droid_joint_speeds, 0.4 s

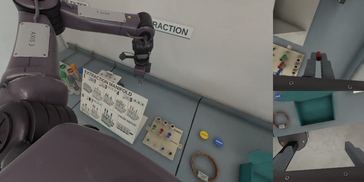R joints 9 143 -11 102 -77 51 99, 351 -486 478, 0 0 -100, 0 -100 0, 110. L joints 118 51 -125 101 -73 15 69, 486 285 253, 0 -1 -100, 92 38 -1, 10. Torso joints 882. Base. Head 36 52. Camera 116 44 726, 50 36 -79, 59 -81 0

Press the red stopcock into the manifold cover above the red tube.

[0.00, 0.00, 0.00, 0.00, 0.00, 0.00, 0.00, 0.00, 0.00, 0.41, -0.18, -0.45, -0.05, -0.07, -0.81, 1.00, 0.000, 0.000, 0.000, 0.000, 0.00, 0.00]
